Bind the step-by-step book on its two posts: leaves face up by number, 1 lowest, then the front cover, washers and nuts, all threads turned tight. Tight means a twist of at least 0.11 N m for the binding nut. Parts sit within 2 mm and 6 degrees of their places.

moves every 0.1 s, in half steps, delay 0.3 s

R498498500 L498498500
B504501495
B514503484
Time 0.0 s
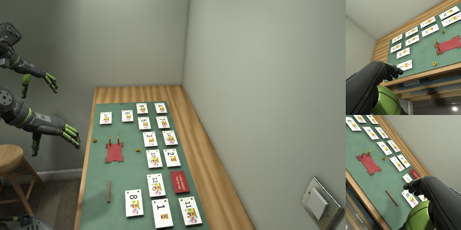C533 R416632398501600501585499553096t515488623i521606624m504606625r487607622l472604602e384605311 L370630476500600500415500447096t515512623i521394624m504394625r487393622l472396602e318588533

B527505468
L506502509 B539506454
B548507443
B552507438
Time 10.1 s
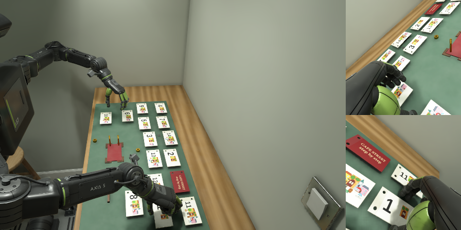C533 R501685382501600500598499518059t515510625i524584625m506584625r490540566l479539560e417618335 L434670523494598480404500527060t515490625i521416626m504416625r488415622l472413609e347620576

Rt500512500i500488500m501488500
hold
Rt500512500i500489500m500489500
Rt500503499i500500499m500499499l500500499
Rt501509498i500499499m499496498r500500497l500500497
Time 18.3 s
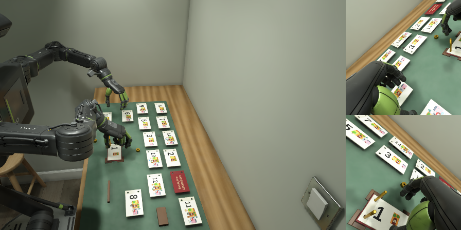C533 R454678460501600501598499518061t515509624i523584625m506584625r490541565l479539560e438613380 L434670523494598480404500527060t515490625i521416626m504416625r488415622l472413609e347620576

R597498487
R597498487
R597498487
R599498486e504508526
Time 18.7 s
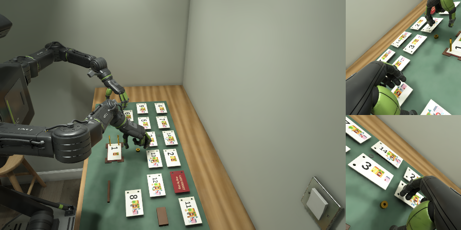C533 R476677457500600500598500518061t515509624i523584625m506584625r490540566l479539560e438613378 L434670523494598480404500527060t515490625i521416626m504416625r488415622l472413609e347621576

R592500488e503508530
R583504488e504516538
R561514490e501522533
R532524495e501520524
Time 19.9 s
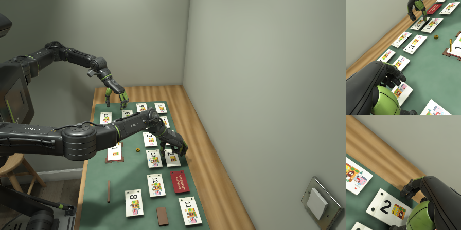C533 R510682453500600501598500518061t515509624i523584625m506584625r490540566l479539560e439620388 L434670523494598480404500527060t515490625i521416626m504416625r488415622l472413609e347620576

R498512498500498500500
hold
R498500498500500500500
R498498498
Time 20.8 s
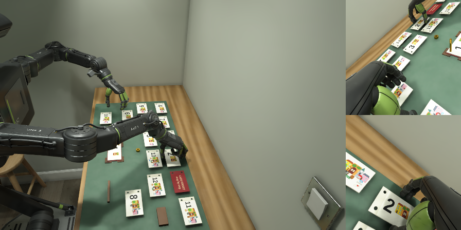C533 R510685453500600501598500518060t515509624i523584625m506584625r490540566l479539560e439622389 L434670523494598480404500527060t515490625i521416626m504416625r488415622l472413609e347620576

Rt500506499i500498500m500497499r500500499l500501498
Rt500508499r500500497l501500497
Rt501510499i500494500m500494499
Rt501511498i500495499m500494499r500500497l501500497
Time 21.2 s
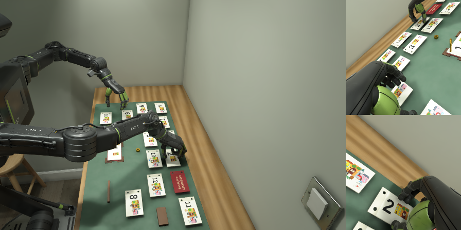C533 R510685453500600501598500518044t515518624i523576625m506576625r490540566l479539560e439622389 L434670523494598480404500527060t515490625i521416626m504416625r488415622l472413609e347620576

Rt501512498m500493499r500500497
Rt501513498i499494499m500493498l500500497
R497496497t501515497m500492498r500500497l500500498
R497480497
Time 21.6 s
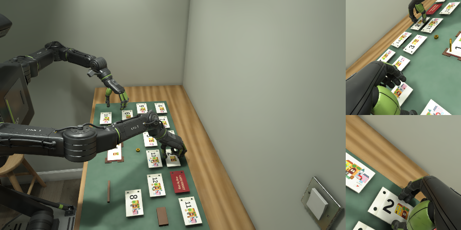C533 R510685453500600501598500518042t515518624i524574625m506576625r490540562l479539556e439622389 L434670523494598480404500527060t515490625i521416626m504416625r488415622l472413609e347620576

R495458497r500501497l500501498
R484438500
R466428502
R436442506r499501498l500501499e498460474
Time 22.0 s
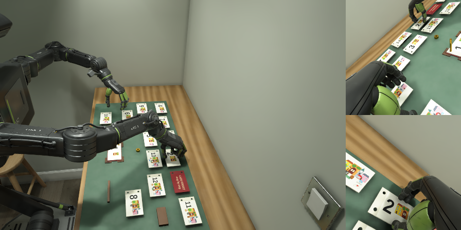C533 R509681453500600501598500518041t514519624i523573625m506576625r490540559l479539554e439619387 L434670523494598480404500527060t515490625i521416626m504416625r488415622l472413609e347620576

R410464508e495462466
R397484508500502500500
R393494509r500502499l500501499
R392498510
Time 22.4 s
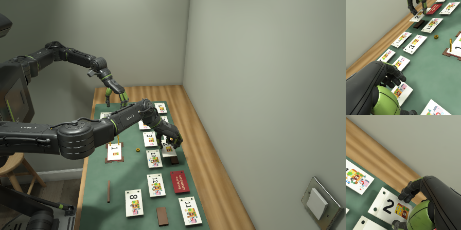C533 R499670454501600501598499518041t514519624i523573625m506576625r490541557l478541552e438611381 L434670523494598480404500527060t515490625i521416626m504416625r488415622l472413609e347620576

R393500509e499490494
R392500510e499488506
R392500512e501490512
R398500510500502502500e502494518
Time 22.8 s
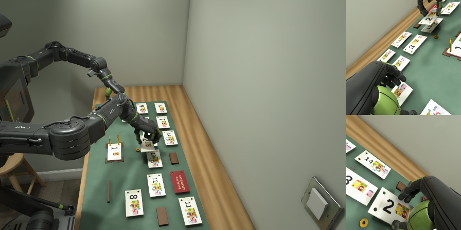C533 R476669457501600501598499517041t514519624i523573625m506576625r490543556l478542551e437608377 L434670523494598480404500527060t515490625i521416626m504416625r488415622l472413609e347620576

R408500508e502494526
R431506505e503502522
R460510503
R482508500
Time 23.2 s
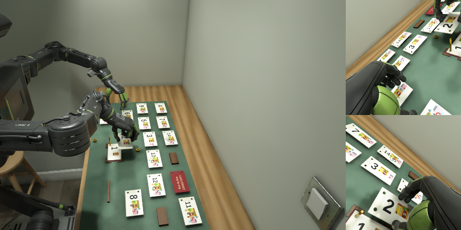C533 R453669460501600501599499516041t514519624i523573625m506576625r490543556l478542551e437606380 L434670523494598480404500527060t515491625i521416626m504416625r488415622l472413609e347620576

hold
R498498498
hold
hold
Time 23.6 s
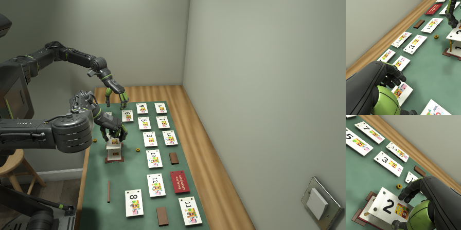C533 R446671460501600501599499516041t514519624i523573625m506576625r490543556l478542551e438608382 L434670523494598480404500527060t515491625i521416626m504416625r488415622l472413609e347620576

R500500500
hold
R498502500
R498502498
R500504498
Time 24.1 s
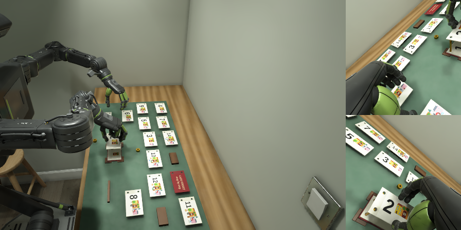C533 R446671461500600501599499516041t514519624i523573625m506576625r490543556l478542551e438608383 L434670523494598480404500527060t515490625i521416626m504416625r488415622l472413609e347620576

R500504498
hold
hold
hold
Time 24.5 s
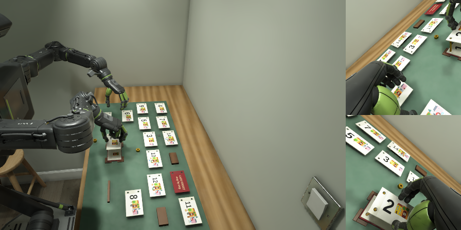C533 R446672461500600501599499516041t514519624i523573625m506576625r490543556l478542551e438608383 L434670523494598480404500527060t515491625i521416626m504416625r488415622l472413609e347620576

R497510497
R497522497
R498528498
R500528498
R499528496
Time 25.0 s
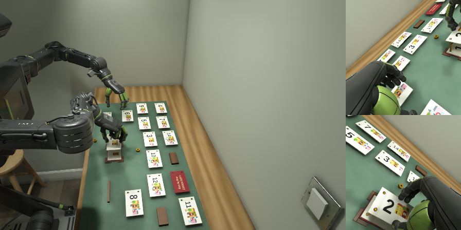C533 R446674461500600501599499516041t514519624i523574625m506576625r490543556l478542551e438610383 L434670523494598480404500527060t515491625i521416626m504416625r488415622l472413609e347620576

R497528497
R498526498e501510506
R498524498
R498512498
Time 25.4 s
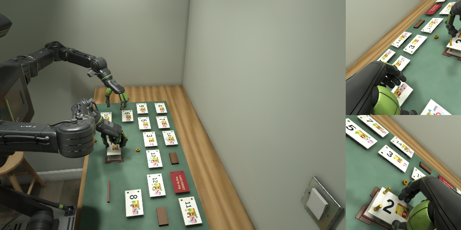C533 R446682461500600501599499516041t514519624i523574625m506576625r490543556l478542551e438615384 L434670523494598480404500527060t515490625i521416626m504416625r488415622l472413609e347620576

hold
hold
hold
Lt500503500i500497501m500499500r500502500
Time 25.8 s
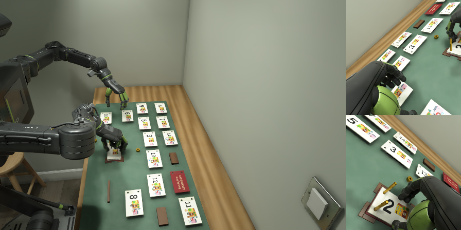C533 R446685461501600501599499516041t514519624i523574625m506576626r490543556l478542551e439616385 L434670523494598480404500527060t515491625i521416626m504416625r488415622l472413609e347620576

Lt500509501i501490501m500493501r500516495l501508501
Lt500516500i502485500m501485501r501538478l504530495
Lt500517498i502486499m502481500r502539459l507547473
Lt500512497i502489498m502485499r502525452l505537454
Li501494498r502508468l502515459
Ll500501480
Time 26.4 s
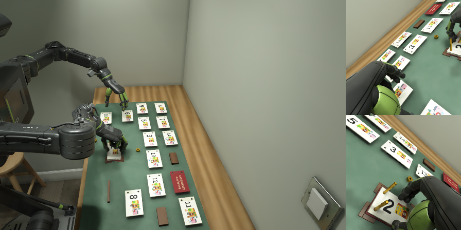C533 R446685461501600501599499516041t514519624i523574625m506576626r490543556l478542551e439616385 L434670523494598480404500527090t515506625i523400626m505401627r489452599l476446602e347620576

Lr500500497l500499493
Lr500500499l500499497
hold
hold
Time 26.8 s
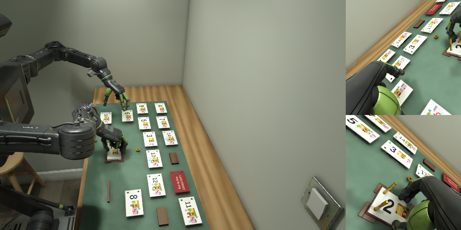C533 R446685461501600501599499516041t514519624i523574625m506576626r490543556l478542551e439616385 L434670523494598480404500527096t515512623i523398626m506394626r490460567l478462561e347620576

hold
Rt502513498i500495499m500493498r500500501l500500501 L511500485502498500500t500482502i500509500m500512500l501500500
R500496498t501504499i500501500m500499499r500499502 L526504472504494499500
R501480494t501494500i500508500m500506500r500498505l501499504 L545506455506488501500t500485501i500509500m500511500
R501462487t500490500i500510500m500508500r500498508l501498505 L557508442506482501500t500496500i500508499m500511500
R506454470504494501500i500509500 L565510434508480500500t500499500i500499500m500502500
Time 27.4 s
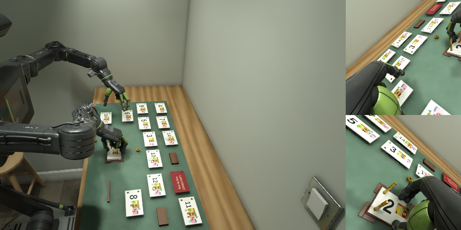C533 R446685461501600501599499516041t515519624i523574625m506576625r490543556l478542551e439616385 L436670521495598481403500526086t515503624i523404627m506400626r490460567l479461560e351621575

R511454448509486504500i500504500r500499505 L569512431510480500500t501487499i500504500m500505499r500500498l500500499e605506458
R518460422513480505500r500500502l500500502 L572510429510480498500t500496500i500503500m500505500r500500499e604502450
R520466403516478507500 L570510429510480498500i500502500m500505500
R521470399518478508500r500500501l500500502e429496348 L569510431508480500500i500503499m500503500r500500501
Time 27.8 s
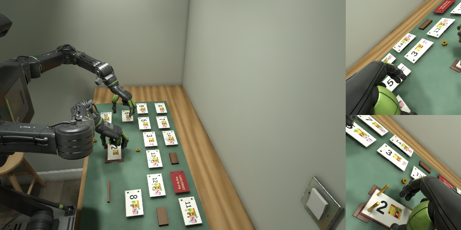C533 R447678457500600503598500520059t515510624i523584625m506584625r490541564l478540556e437611373 L449673510496599485401498513069t515494625i523410626m506410626r490460567l479461560e372623569

R523470399518476508500e414498361 L569510431508480500500t500490499i500504500m500504499r500500499
R523472401516476509500e408502381 L569512433510480498500t501477497i500510500m500510499r500500497l500500497
R523472401516476509500l501499501 L569514433510480498500t500503500i500501500m500499500r500500501l500500501
R524472405516476507500 L559512444508482498500m500497501r500500502
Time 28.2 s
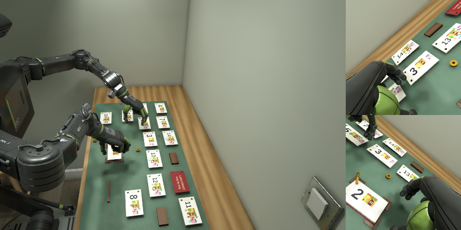C533 R452670436493599515593501536061t515509624i523584626m506584625r490540566l478540558e422610341 L466675495497600492400497498060t515490625i523414625m506415625r490460566l479461559e393624554

R522476413515478505500 L544518457506484499500r500500502l500500502
R514480435511484504500 L527524475504492499500
R507484459507488503500 L510526492502498500500m500499500
R502490481 L502518502
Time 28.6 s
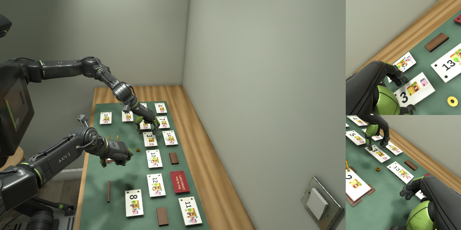C533 R457665415484596525585500552061t515509624i523584626m506584625r490540566l479539560e403612323 L480679481499600498401498483056t515488625i523417625m506417625r490460566l479461560e407626536

hold
hold
hold
hold
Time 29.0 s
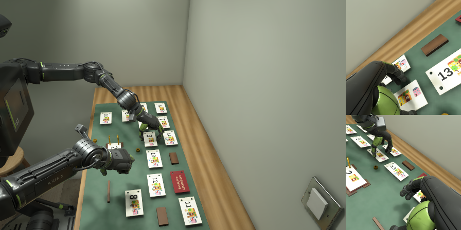C533 R458662407481594528581499558061t515509624i523584626m506584625r490540566l479539560e399614321 L483684479499600500402499481060t515491624i523416625m506416626r490460566l479461560e409628533

hold
R497500505
hold
hold
hold
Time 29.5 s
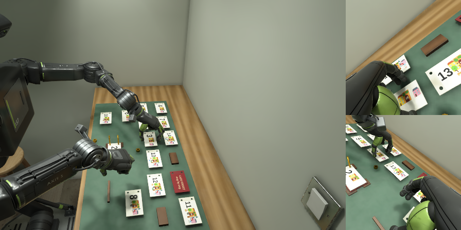C533 R458662407481594528581499558061t515509624i523584626m506584625r490540566l479539560e399614321 L483684479499600500402499481060t515491624i523416625m506415626r490460566l479461560e409628533

L497504503
L497510505
L499512504
L498510502500498498500
L498506500
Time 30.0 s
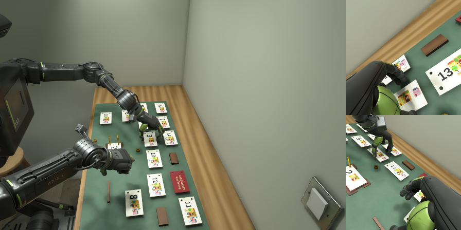C533 R458662407481594528581499558061t515509624i523584626m506584625r490540566l479539560e400614321 L483685479499600500402499481060t515491624i523416625m506415626r490460566l479461560e408629533

L496502501500500500500
hold
hold
Lt500494500i500506500m500506500
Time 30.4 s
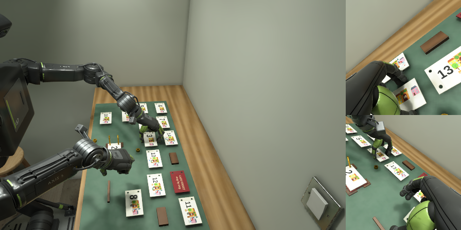C533 R458662407481594528581499558061t515509624i523584626m506584625r490540566l479539560e400614321 L483687479499600500402499480060t515491624i523416625m506415626r490460566l479461560e408630533

Lt500488500i500512500m500512500
Lt500488500i500512500m500512500
Lt500498500i500499500m500500499
Lt501492499i500503500m500504499r500499498l500500498
Lt501491498i500503499r500500497
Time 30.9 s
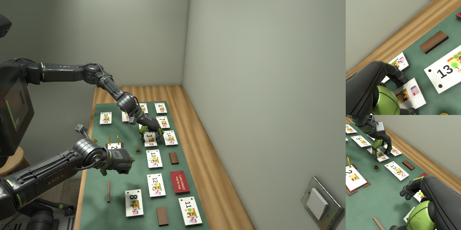C533 R458662407481594528581499558061t515509624i523584626m506584625r490540566l479539560e400614321 L483686479499600500402499480042t515482625i523426625m506424626r490460566l479461560e408630533

Lt501490498i500505499m500506499r500500497l501500497
Lt501489498i500505499m500507498r500500497
L498498502t501488498r500500497l501499498
L498484500t501486498i499506499m500508498r500500497l500500498e502486500
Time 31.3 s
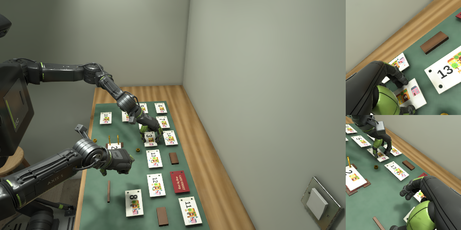C533 R458662407481594528581499558061t515509624i523584626m506584625r490540566l479539560e400614321 L483686479499600500402499480041t515482624i524426625m506424625r490460563l479461557e408630533

L496466499t501485497r500500497l500500498e502476502
L489444494
L479434488t502484497i500507499m499509498r500499497l500499498
L460442476
L439456464500498500500
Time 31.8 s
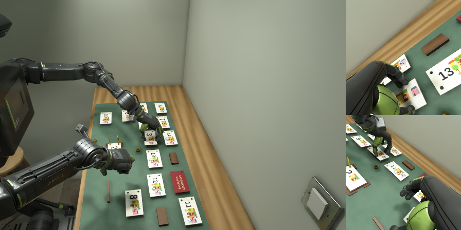C533 R458662407481594528581499558061t515509624i523584626m506584625r490540566l479539560e400613321 L482680479499600499402499480041t514481624i523427625m507424625r491460559l479460554e408625534

L427474457r499499499l500499498e503486495
L422490452500498500500e505492493
L419498448500498500500e509498484
L417500451r500499499e511500477
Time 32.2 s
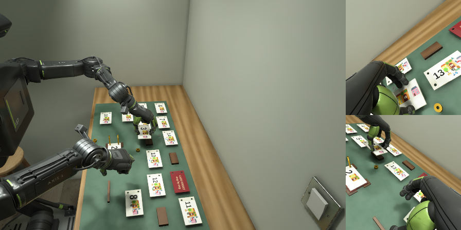C533 R458662407481594528581499558061t515509624i523584626m506584625r490540566l479539560e400613321 L473671473500600500402500479041t514481624i524427625m506424626r491459557l479459553e408621534

L422496454500498500500
L432500460
L450502468
L467506481
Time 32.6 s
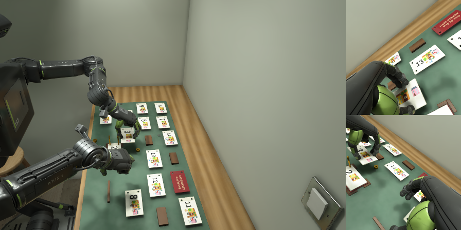C533 R458662407481594528581499558061t515509624i523584626m506584625r490540566l479539560e400614321 L453670460501600500403501478041t514481624i524427625m506424626r490458556l478459551e411621530

L484504493
L494500499
hold
hold
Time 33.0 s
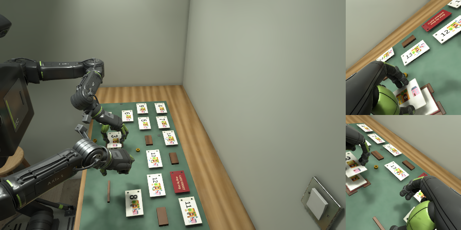C533 R458662407481594528581499558061t515509624i523584626m506584625r490540566l479539560e400614321 L446671455500600500403500477041t514481624i524427625m506424626r490458556l478459551e412622527

L498502502
L498504502
L498504502
L498502502
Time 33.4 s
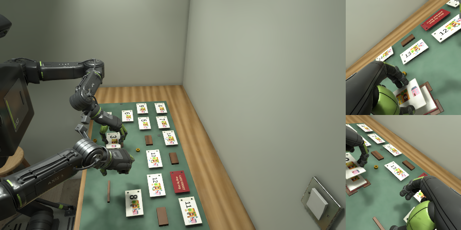C533 R458662407481594528581499558061t515509624i523584626m506584625r490540566l479539560e400614321 L446672455500600500403500478041t514481624i524427625m506424626r490458556l478459551e412622527

L498504502
L496504501
hold
hold
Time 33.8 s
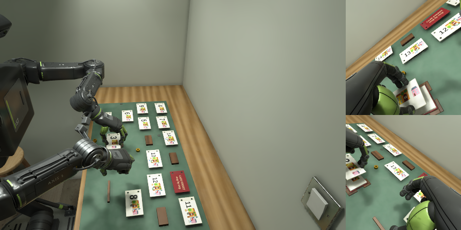C533 R458662407481594528581499558061t515509624i523584626m506584625r490540566l479539560e400614321 L446673456500600500403500478041t514481624i524427625m506424626r490458556l478459551e412623527

L498498502
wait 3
L498508500
L498520500
L496526501
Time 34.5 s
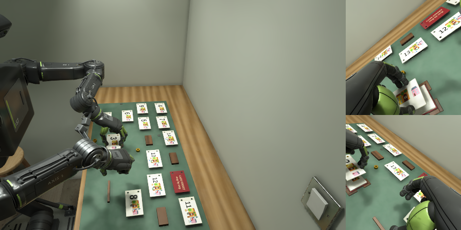C533 R458662407481594528581499558061t515509624i523584626m506584625r490540566l479539560e400614321 L446673456500600500403500478041t514481624i524427625m506424626r490458556l478459551e412623527

L497528503
L498526502
L498526502e500508498
L496526501
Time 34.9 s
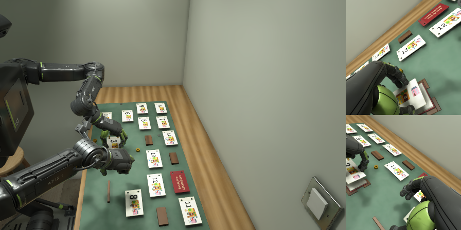C533 R458662407481594528581499558061t515509624i523584626m506584625r490540566l479539560e400614321 L446680456500600500403500478041t514481624i524427625m506424626r490458556l478459551e412627527

L498520500
L498512502
hold
hold
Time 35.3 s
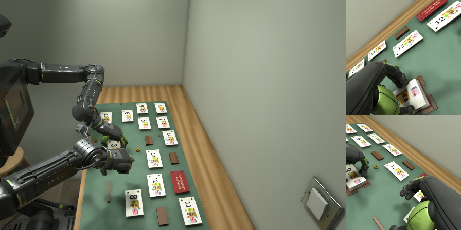C533 R458662407481594528581499558061t515509624i523584626m506584625r490540566l479539560e400614321 L446685456500600500403500478041t514481624i524427625m506424626r490458556l478459551e411629526

hold
Lt502486498i499505499m500507498
Lt501495499i499499500m500501499r500502502l500501501
Lt501506500i500492500m500494500r500502507l501502506
Lt500509500i500489500m500492500r500502509l501502508
Lt500511500m500492500
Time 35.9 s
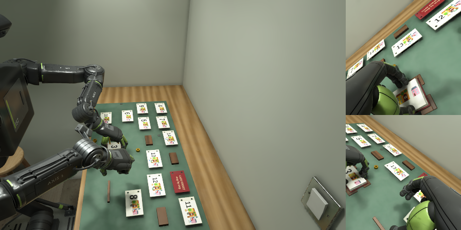C533 R458662407481594528581499558061t515509624i523584626m506584625r490540566l479539560e400614321 L446685456500600500403500478041t515481624i524426625m506424625r490458557l478459551e411630526

Lt500506500m500496500r500499503
Lt500502500i500499500m500499500r500500501l500500501
Lr500500501
L498488500
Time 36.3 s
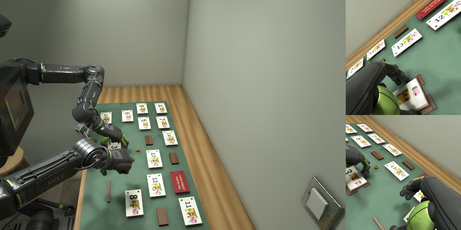C533 R458662407481594528581499558061t515509624i523584626m506584625r490540566l479539560e400614321 L446685456500600500403500478060t515491624i524416625m506415625r490460565l479461559e411629526

L498468500
L499446506
L503430516
L515440538
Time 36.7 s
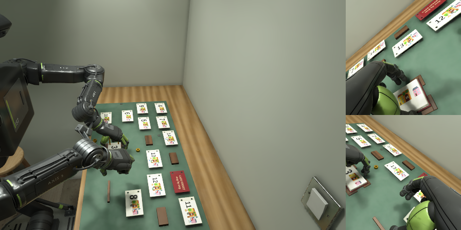C533 R458662407481594528581499558061t515509624i523584626m506584625r490540566l479539560e400614321 L446682456500600500403500478060t515491624i524416625m506415625r490460566l479461559e411628526

L532466571e474476557
L541492591e464486567
L544504599e458498569
L544508597e458502561
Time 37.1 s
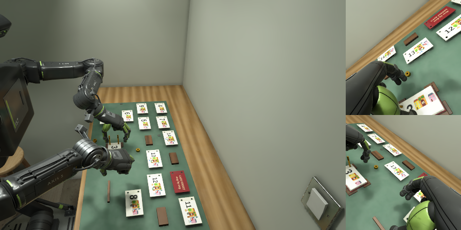C533 R458662407481594528581499558061t515509624i523584626m506584625r490540566l479539560e400613321 L450671464500600500403500478060t515491624i524416625m506415625r490460566l479461559e409622534

L546506596e457498557
L544506597500502500500
L544506597
L544506597
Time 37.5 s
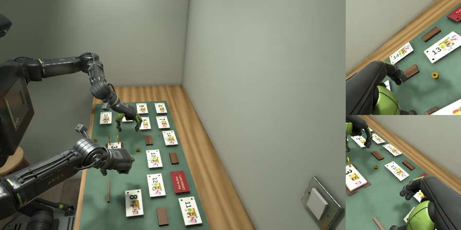C533 R458662407481594528581499558061t515509624i523584626m506584625r490540566l479539560e400614321 L460673485500600500403500478060t515491624i524416625m506415625r490460566l479461559e399621548

L544508599
L544506599e476498522
L544506597500502498500
L544506595
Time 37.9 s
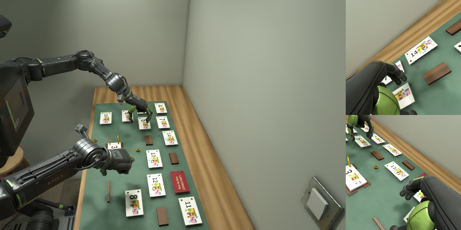C533 R458662407481594528581499558061t515509624i523584626m506584625r490540566l479539560e399614321 L470675506499600499402499479060t515491624i524416625m506415625r490460566l479461559e392622556

L544508597
L546506596
L544506595502500500500
L540508589502502500500e515500486
